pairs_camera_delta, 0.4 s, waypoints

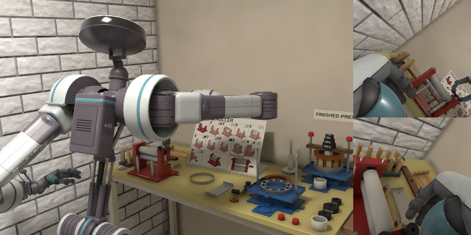R -53 135 1789, 4 98 20, -8 -20 98, 38, tips 21 30 153, 33 87 154, 9 88 154. L -492 288 1639, 100 1 -6, -6 24 -97, 60, tips 21 -18 153, 30 -98 155, 6 -98 154. Base. Camera 675, -5 -98 -20

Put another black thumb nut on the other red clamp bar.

R: position x=-1 y=-6 z=-1 grip=-2 thumb thumb_x=+0 thumb_y=+0 thumb_z=+0 index index_x=+1 index_y=-2 index_z=+0 middle middle_x=+0 middle_y=-2 middle_z=+0 | L: position x=+0 y=+0 z=+0 rotation rx=-0.1 ry=-0.4 rz=-0.1 grip=-1 thumb thumb_x=+0 thumb_y=+0 thumb_z=+0 index index_x=+0 index_y=-1 index_z=+0 middle middle_x=+0 middle_y=+0 middle_z=+0 | base forward=+0 left=+0 turn_left=+0.0
